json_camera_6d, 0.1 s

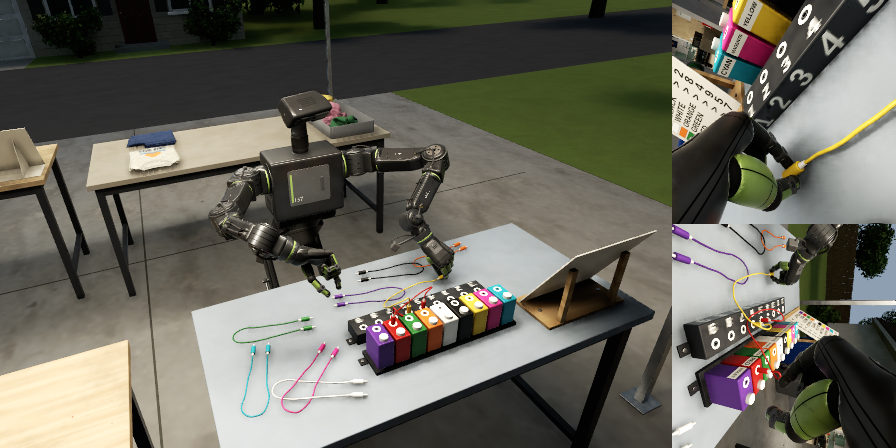R -10 168 1174, 52 85 -9, 70 -37 60, 12, tips 15 28 124, 15 66 125, 7 43 74, -10 40 66, -22 39 59. L 365 173 1540, 35 70 62, -54 -38 75, 1, tips 16 -35 124, 17 -57 125, 6 -45 62, -10 -43 56, -22 -42 51. Base. Camera 935, -4 -87 -49
{"right": {"position": [-0.010, 0.168, 1.174], "rotation": [-0.479, 0.378, 0.792, 0.704, -0.374, 0.604], "gripper": 0.012, "thumb": [0.015, 0.028, 0.124], "index": [0.015, 0.066, 0.125], "middle": [0.007, 0.043, 0.074], "ring": [-0.010, 0.040, 0.066], "little": [-0.022, 0.039, 0.059]}, "left": {"position": [0.365, 0.173, 1.540], "rotation": [-0.761, 0.600, -0.247, -0.544, -0.382, 0.747], "gripper": 0.001, "thumb": [0.016, -0.035, 0.124], "index": [0.017, -0.057, 0.125], "middle": [0.006, -0.045, 0.062], "ring": [-0.010, -0.043, 0.056], "little": [-0.022, -0.042, 0.051]}, "base": [0.000, 0.000, 0.000]}

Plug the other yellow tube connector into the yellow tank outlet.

{"right": {"position": [-0.010, 0.168, 1.174], "rotation": [-0.479, 0.378, 0.792, 0.704, -0.373, 0.604], "gripper": 0.011, "thumb": [0.016, 0.028, 0.124], "index": [0.015, 0.066, 0.125], "middle": [0.007, 0.043, 0.074], "ring": [-0.010, 0.040, 0.066], "little": [-0.021, 0.039, 0.058]}, "left": {"position": [0.365, 0.173, 1.540], "rotation": [-0.761, 0.599, -0.250, -0.546, -0.383, 0.745], "gripper": 0.000, "thumb": [0.019, -0.050, 0.119], "index": [0.018, -0.044, 0.120], "middle": [0.006, -0.045, 0.062], "ring": [-0.010, -0.044, 0.056], "little": [-0.022, -0.042, 0.051]}, "base": [0.000, 0.000, 0.000]}
